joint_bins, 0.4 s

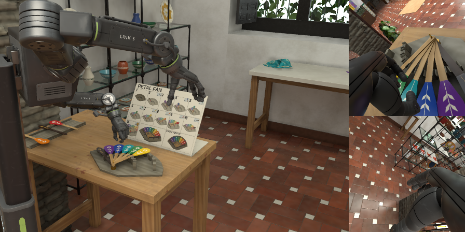R joints 45 131 -49 128 111 -39 5, 336 -451 1299, 0 0 -100, 100 0 0, 81, tips 13 -10 103, 18 89 104, 3 90 105, -11 90 102, -24 88 86. L joints 4 33 -28 99 -113 67 117, 374 129 915, -1 -6 -100, -11 99 -6, 11, tips 15 -23 90, 14 -56 91, 5 -37 62, -8 -34 55, -18 -33 50. Torso joints 929. Base. Camera -235 -1300 1639, 50 79 -36, 85 -53 2

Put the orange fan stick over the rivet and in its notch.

128 128 128 128 128 128 128 255 128 128 128 128 128 128 128 128 128 128 128 128 128 128 128 101 183 140 127 186 132 51 35 128 128 128 128 128 128 128 128 128 128 128 128 128 128 128 128 128 128 128
